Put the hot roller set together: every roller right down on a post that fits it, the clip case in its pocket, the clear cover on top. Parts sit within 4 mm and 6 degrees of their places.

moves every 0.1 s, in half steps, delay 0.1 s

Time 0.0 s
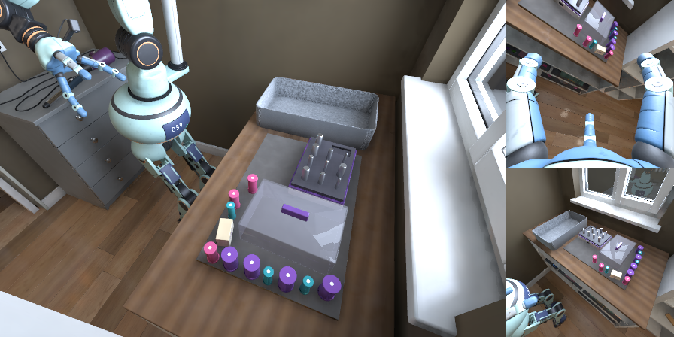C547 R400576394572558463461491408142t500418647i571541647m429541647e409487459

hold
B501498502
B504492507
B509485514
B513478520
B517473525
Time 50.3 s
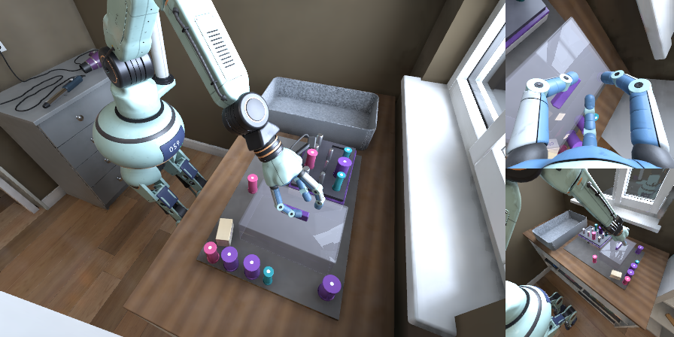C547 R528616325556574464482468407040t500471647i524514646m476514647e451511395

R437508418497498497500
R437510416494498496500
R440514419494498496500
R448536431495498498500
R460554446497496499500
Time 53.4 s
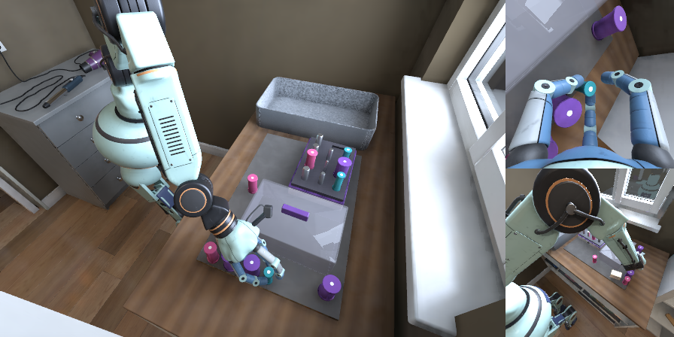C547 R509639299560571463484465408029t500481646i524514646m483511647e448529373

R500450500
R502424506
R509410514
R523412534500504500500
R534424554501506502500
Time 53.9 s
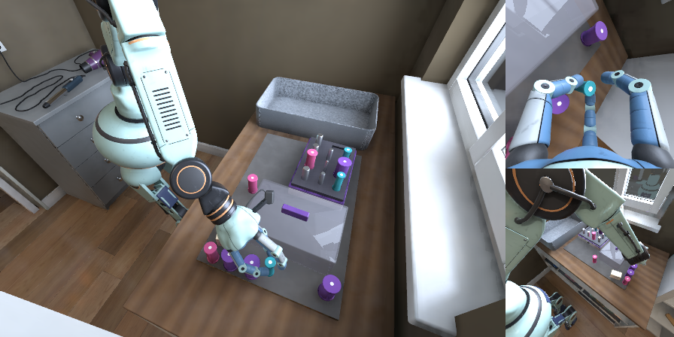C547 R510621301560571462484465408029t500480646i524514646m483510647e445516383

R544446571501504504500
R551466580503504503500
R554478587503502503500
R554482589503502503500
R554484589
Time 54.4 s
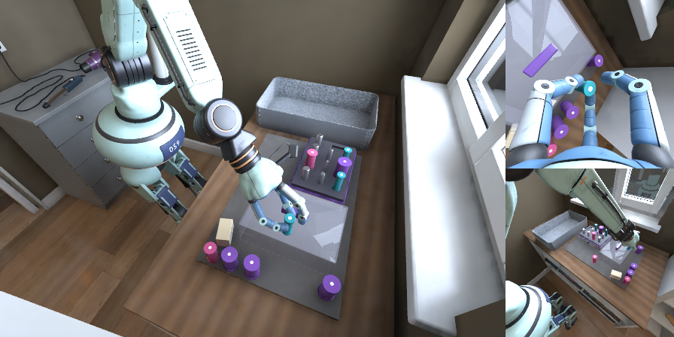C547 R523610322557573461481466408029t500480646i524514646m483510647e447507398

R554486587
R554486589502500499500
R552486588
R554484589501500497500
R554484587501500496500
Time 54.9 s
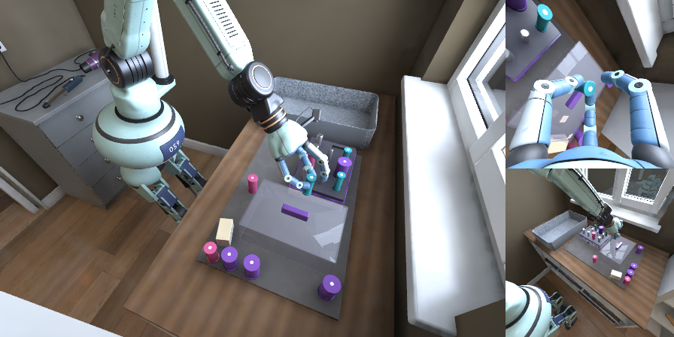C547 R538606346556573461480467408029t500480646i524514646m483510647e450503410

R552486588501500496500
R554488589498498494500
R554494587498498494500
R550504582500500494500
R538528561
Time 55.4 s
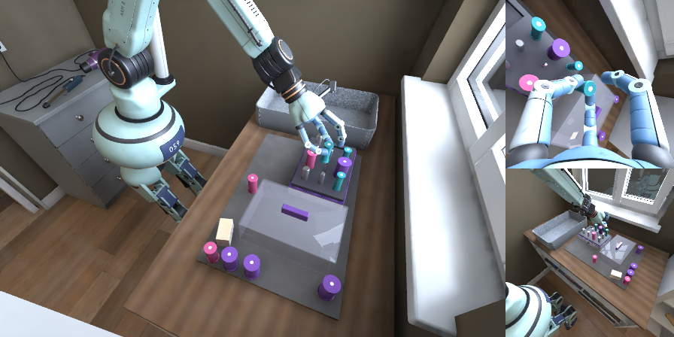C547 R553603370560570461479467408029t500480646i524514646m483510647e454503419

R524546538
R513544519
R505530507
R501514502
R500504500
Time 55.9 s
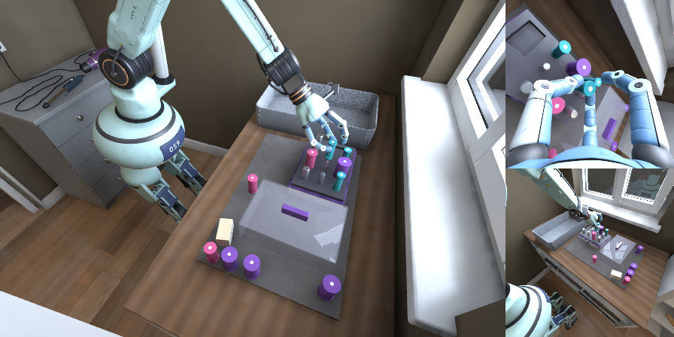C547 R558612378560570461478468408029t500480646i524514646m483510647e461508419

hold
hold
R500500500499500503500
R500502500
R503504501497500503500
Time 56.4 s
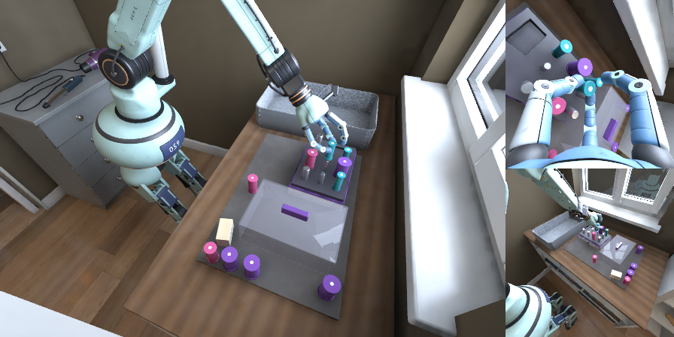C547 R558613378560570461478467408029t500480646i524514646m483510647e461508419

R503504501497500503500
R501504502497500503500
R500508500
R500512500499500503500
R500514500
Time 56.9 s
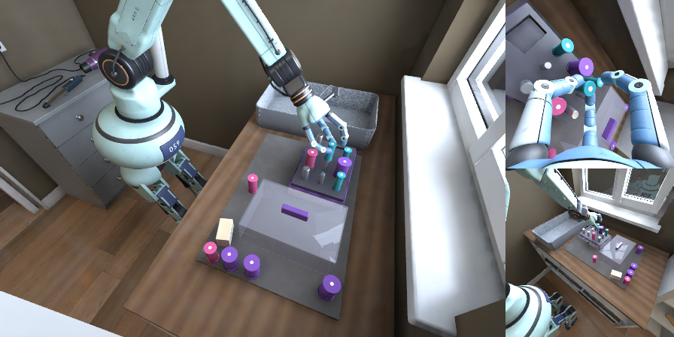C547 R558614378558570459479464409029t500480646i524514646m483510647e463509420

R500512500
R500516500
R500524500
R500534500
R500536500
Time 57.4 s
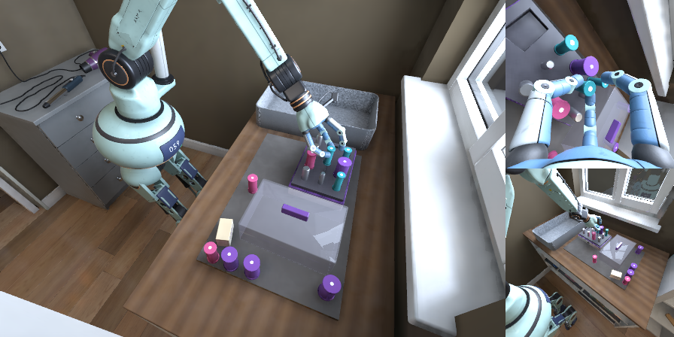C547 R558620378558571459479464409029t500480646i524514646m483510647e466512419

R500534500
R498526501
R500518500
R500508500
R500502500
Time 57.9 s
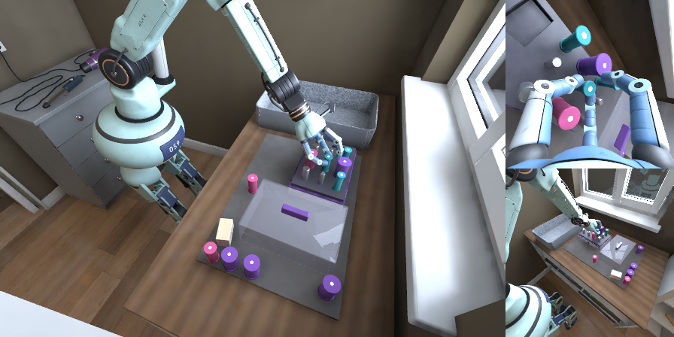C547 R558627378558571459479464409029t500480646i524514646m483510647e469516418

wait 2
Rt500500501m500499500
Rt500500501
Rt500499500i501501500m499500500
Rt500497499i503502500m497501500
Rt500495499i505503500m495502500
Rt500488499i507504500m486506499
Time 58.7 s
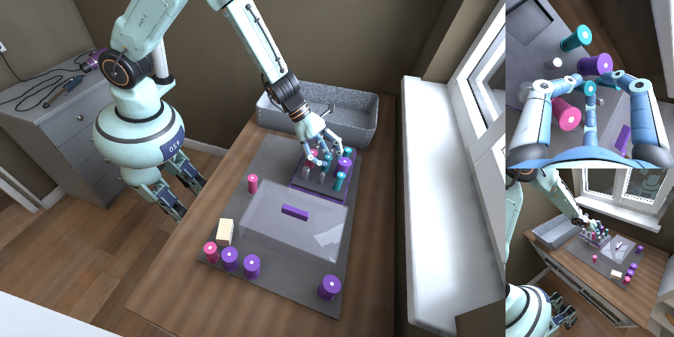C547 R558627378558571459479464409035t500477646i527515647m481512647e469516418

Rt500490500i503502500m489505499
Ri499500500m493503499
Ri498499500m498501500
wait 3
R500496500
R496478499
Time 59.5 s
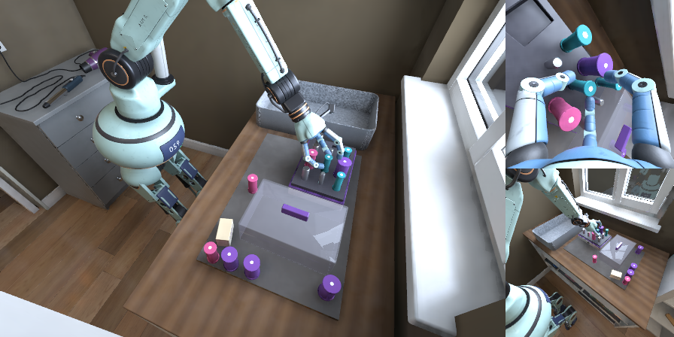C547 R558627378558571459479464409050t500467646i528516647m471517647e469515418

R487460498500502500500
R462456494501510497500
R435462491502520495500
R417478487503528497500
R408496485503530501500
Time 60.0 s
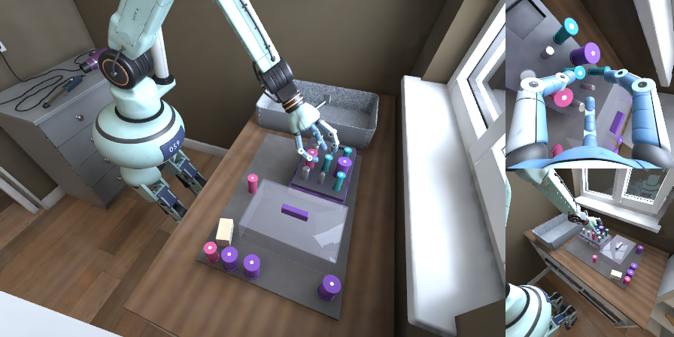C547 R548617376555570454469466411050t500467646i528516647m472517647e459506420

R406504486503532501500
R406504486502532499500
R406504486500532500500
R404504485499532503500
R406508486499532503500
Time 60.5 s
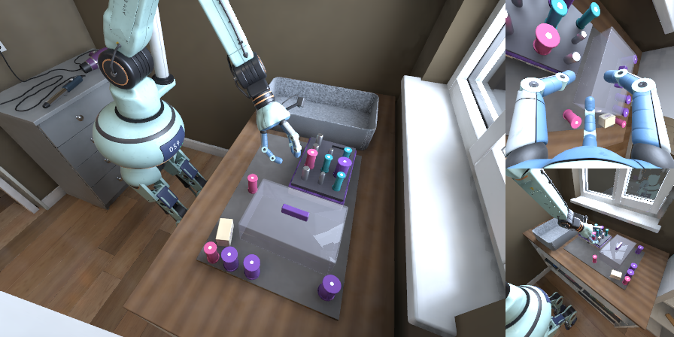C547 R521618372540571442445468423050t500467646i528516647m472517647e450500422

R411516487497532503500
R426538488498524505500
R444556492499516504500
R468556494499510504500
R489542498
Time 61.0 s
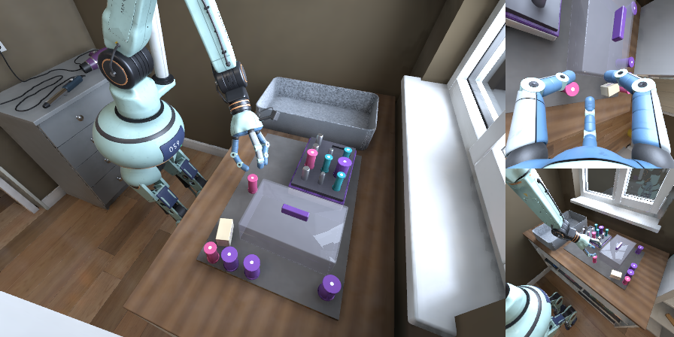C547 R501627369525571434431465437050t500467646i528516647m472517647e455503420

R498522501
hold
hold
hold
R500520500
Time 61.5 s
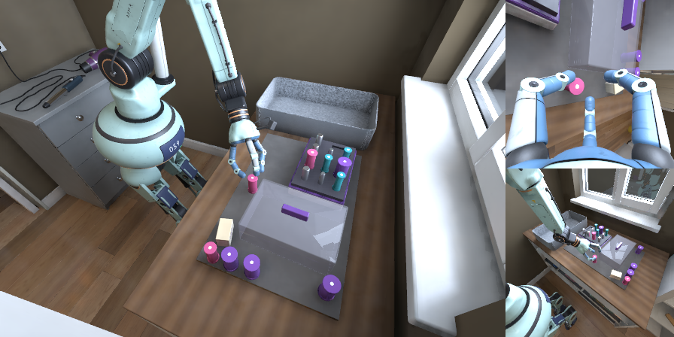C547 R501631369524571433430465438050t500467646i528516647m472517647e457505419

R498538501
R500540500
R500532500
R500518500
hold
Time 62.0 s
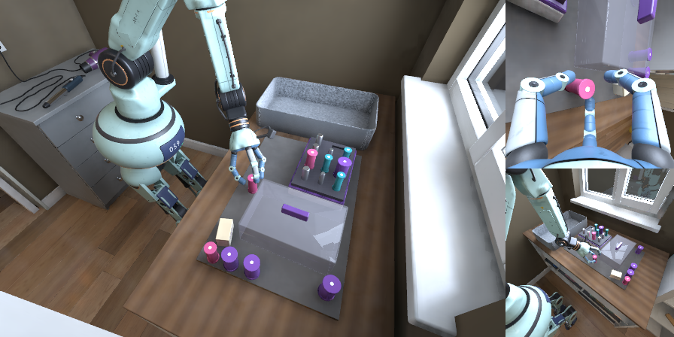C547 R500640369523571433430464438050t500467646i528516647m472517647e464511417

hold
Rt500508500m507496500
hold
hold
Rm503498500
Rt500502501
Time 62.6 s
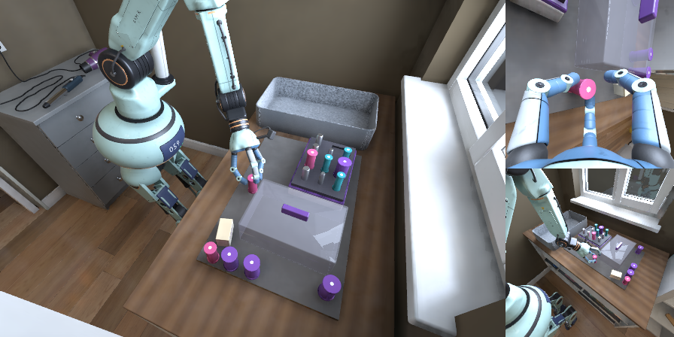C547 R500639369524571433430464438041t500474646i528516647m477513647e464511417

Rt500503501m503498500
Rt500504501m504497499
Rt500504500m505496498
Rt500504498m505495497
Rt500503497m505494497
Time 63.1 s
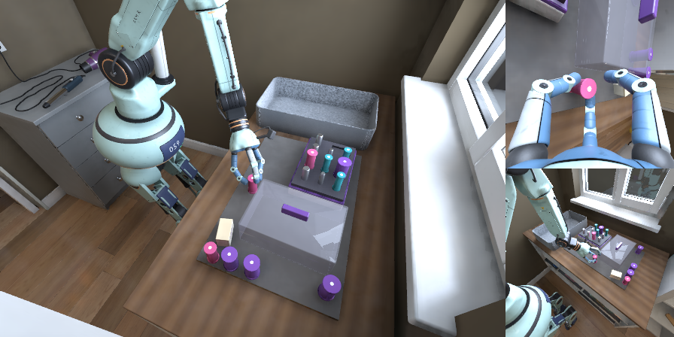C547 R500639369524571433430465438039t500476648i528516647m479513647e464511417

Rt500503496m505493497
hold
R500496500
R500476500
R503452501
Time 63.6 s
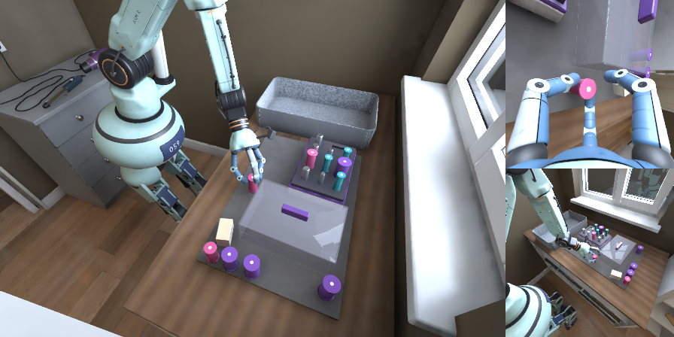C547 R501637369524571433430464438039t500475645i528516647m479512646e462510418

R515428505
R531414510
R553420518500496500500
R570434524499492498500
R585450530499490498500
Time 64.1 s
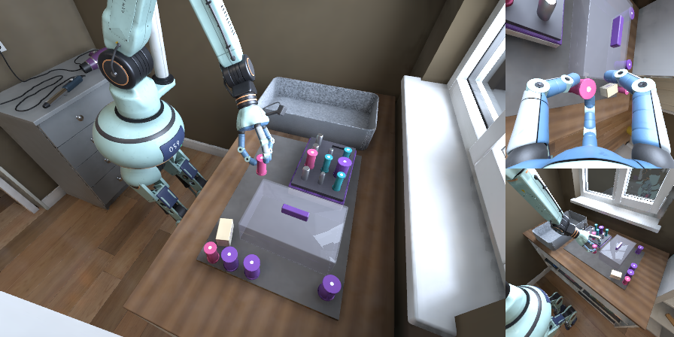C547 R511617373526570434432465436039t500475645i528516647m479512646e450500424

R593464531499490498500
R596470532499490498500
R596470532499490498500
R594470533499490498500
R594470533499490498500
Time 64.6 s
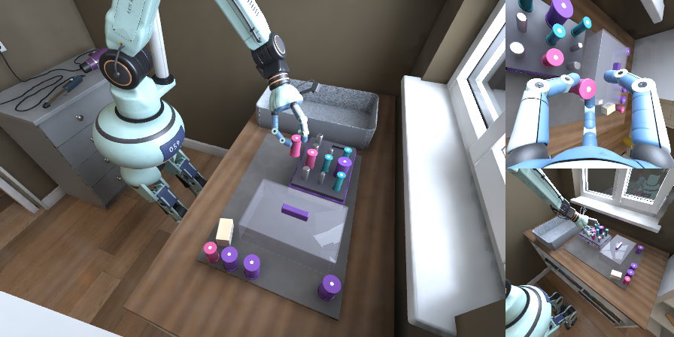C547 R537608382533570436438465430039t500475645i528516647m479512646e456503428

R596470532499490498500
R593476531499490498500
R586504529501490497500
R572530526499492498500
R543542515
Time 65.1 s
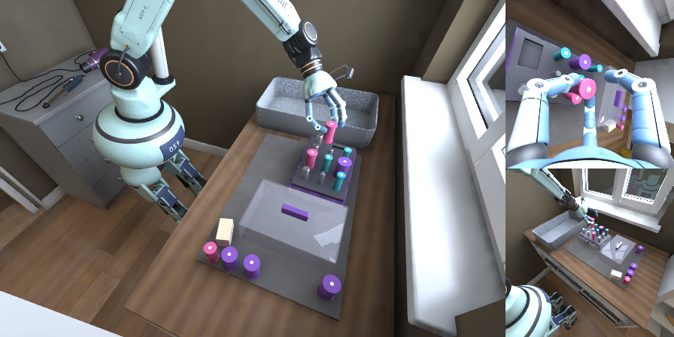C547 R561606390538570439443466425039t500475645i528516647m479512646e468512430

R517542505499498498500
R503526501
hold
hold
hold
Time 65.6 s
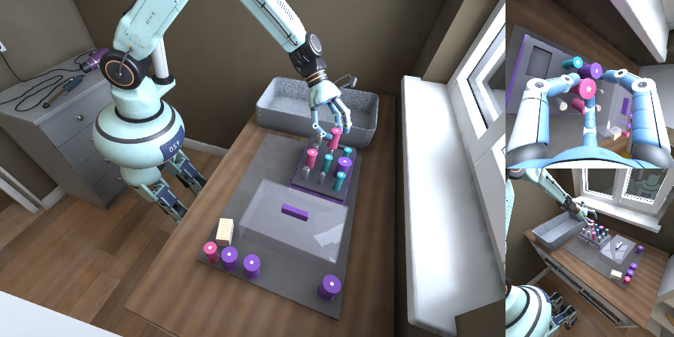C547 R564612391539569439444466425039t500475645i528516647m479512646e471515431

R501506497
R501510496501500502500
R501514496
R500514500
R500516500
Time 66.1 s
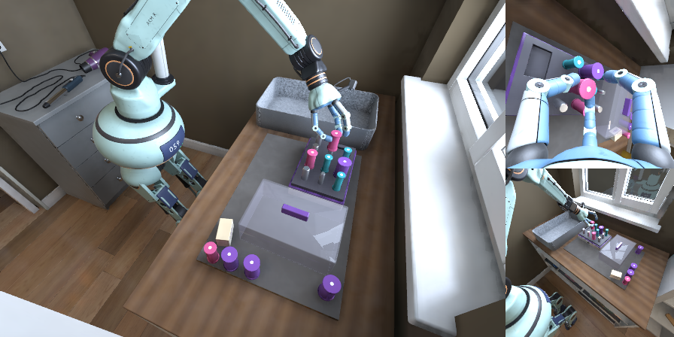C547 R564615390538570439444466425039t500475645i528516647m479512646e472517430

R500516500
R500524500
R500532500
R500538500
R500536500
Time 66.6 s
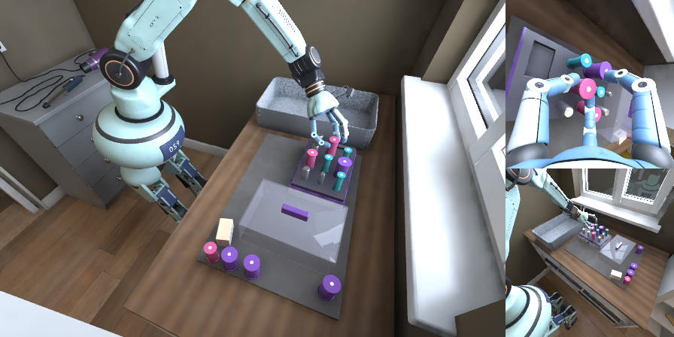C547 R564622390538570439444465425039t500475645i528516647m479512646e476521430

R500528500
R500520500
hold
R498502501
hold
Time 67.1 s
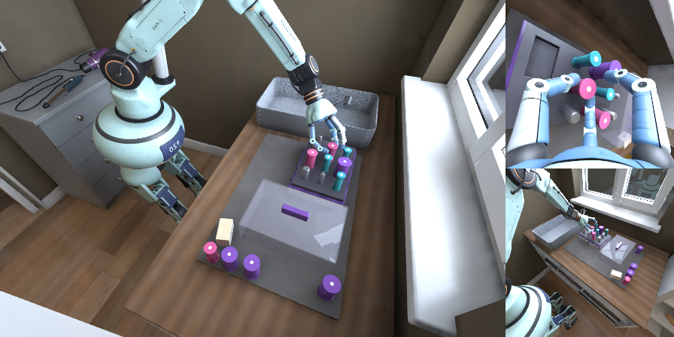C547 R564627390538570439444465425039t500475645i528516647m480512646e478523430

hold
Rt500501501m499500500
Rt500500501
Rt500499500i501501500m499500500
Rt500497499i503502500m498501500
Rt500496499i502501500m497501500
R502496499i499499500
R500476500t500497500m495502500
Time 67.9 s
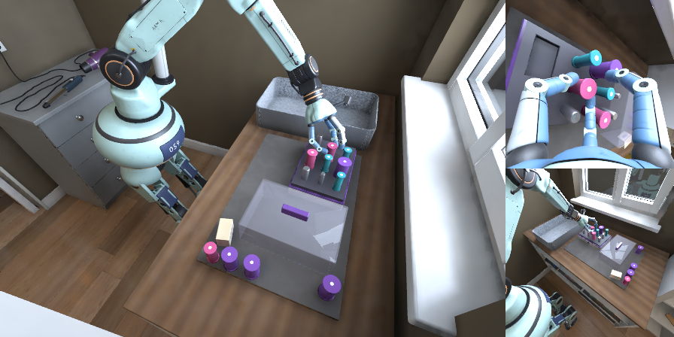C547 R564627390538570439444465425044t500472646i530518647m478514646e478523430

R497454499t500498501m495502500
R485436486t500498501
R466436469501502502500t500498501
R443462452501504502500
R430494438500504500500
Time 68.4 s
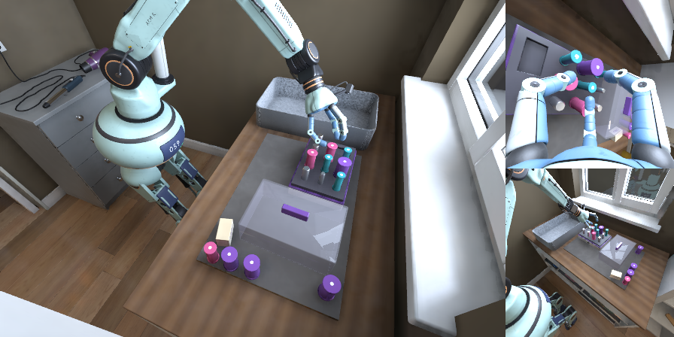C547 R559613386538570439444466425049t500468646i528516646m472516646e468512428

R426510433500504500500
R422512434501504502500
R423512436501504502500
R422512434500506500500
R424512433500506500500
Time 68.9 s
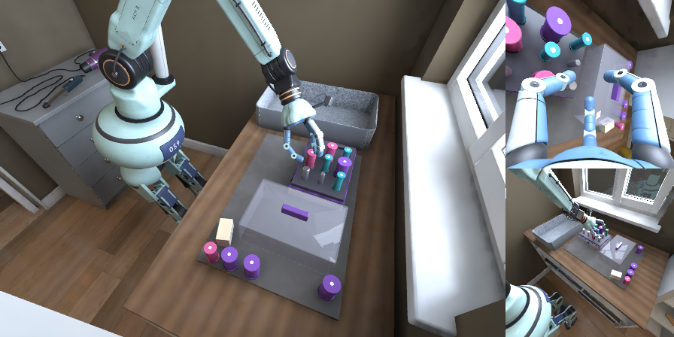C547 R537616368536570438441466427049t500467647i528516646m472516646e459506420

R422514434
R422512434501504502500
R424512433501506502500
R424512433
R424512435500504500500
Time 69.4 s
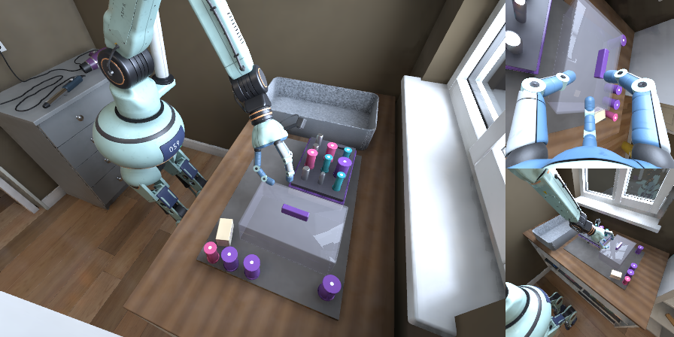C547 R516619349533571437438466429049t500467647i528516646m472516646e452504412

R422512434500506500500
R422514434
R424514435499504503500
R424512433499506503500
R422512434
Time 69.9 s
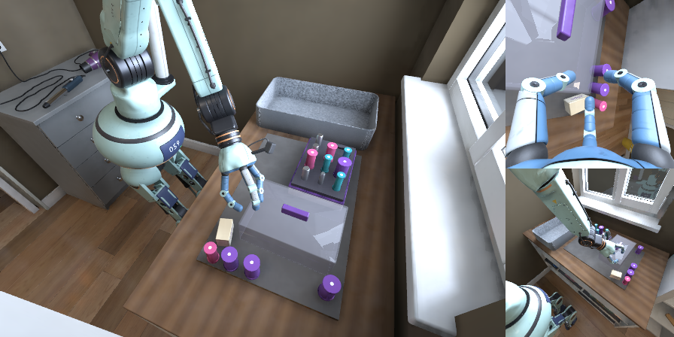C547 R495623331530571436436465432049t500467647i528516646m472516646e446504403

R423514436500504500500
R425516437500504500500
R435518442500504500500
R457526462
R480534484
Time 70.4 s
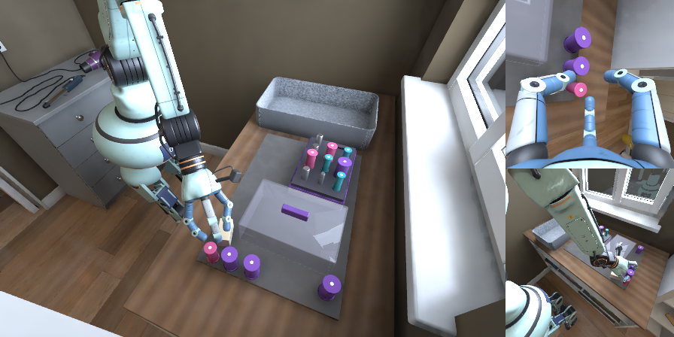C547 R475627314528571435433465434049t500467647i528516646m472516646e441507392

R494522496
hold
hold
R500518500
R499536498
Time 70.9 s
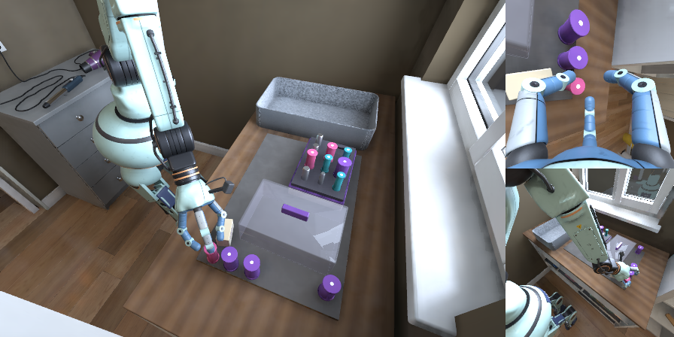C547 R474631313527571435433465434049t500467647i528516646m472516646e442510389

R501538497
R500530500
R501516502
R500506500
hold
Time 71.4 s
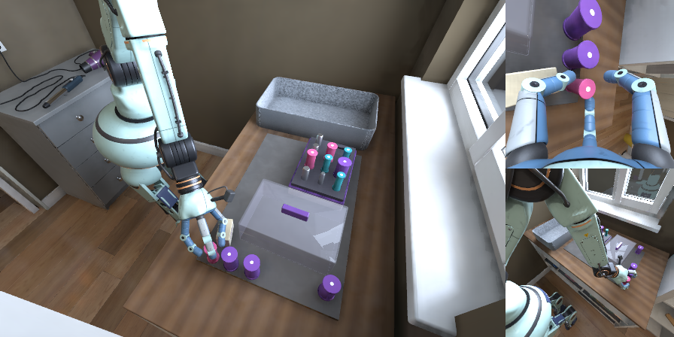C547 R474639313527571435433465434049t500467647i528516646m472516646e445514385

hold
Rt500508500m507496500
hold
hold
hold
Rt500502500m503498500
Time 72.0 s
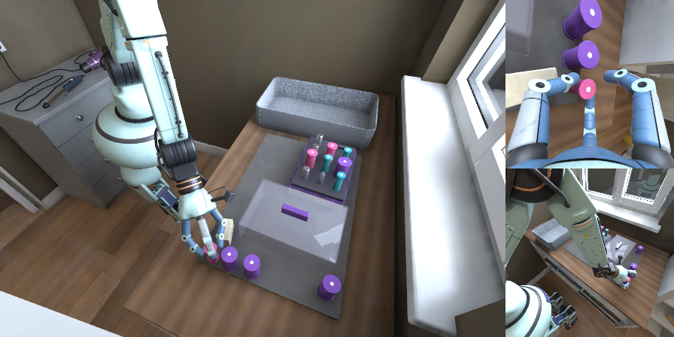C547 R474639313527571435433465434040t500474647i528516646m477513647e445514385

Rt500503500m503497500
Rt500504499m504497499
Rt500504499m505496499
Rt500504498m505495498
Rt500504498
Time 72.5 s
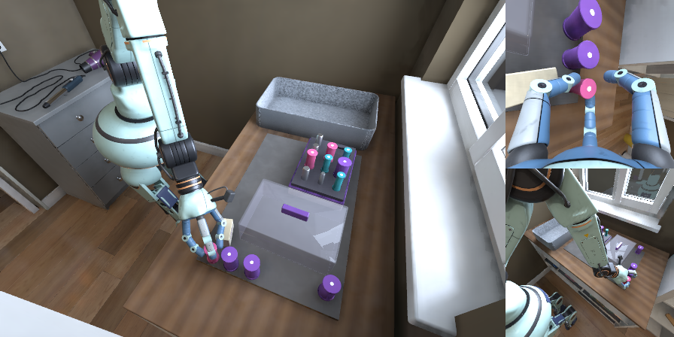C547 R474639313527571435433465434039t500475647i528516646m479513647e445514385

hold
hold
R500476500
R501450502
R504426505
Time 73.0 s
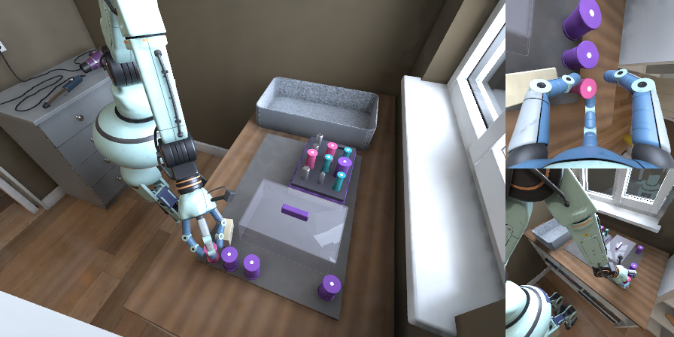C547 R474635313527571435433465434039t500475646i528516646m479513647e443511388

R513412508499500503500
R530418519498492507500
R547430530498482511500
R563452540501476515500
R573470546505472515500
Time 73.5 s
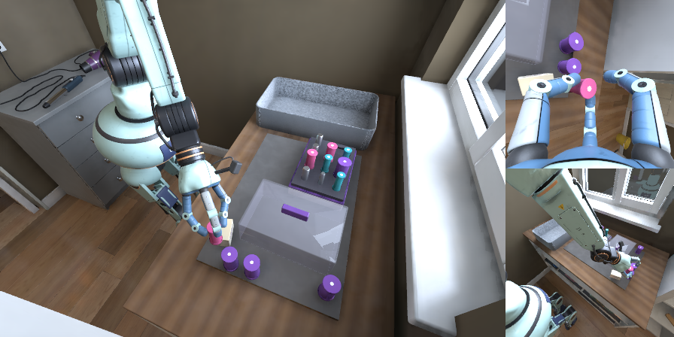C547 R482615318529572436442460429038t500475646i528516646m479513647e438500403

R576482548508468512500
R576490548509466507500
R576492548508466506500
R577490550508466506500
R577490550508466506500
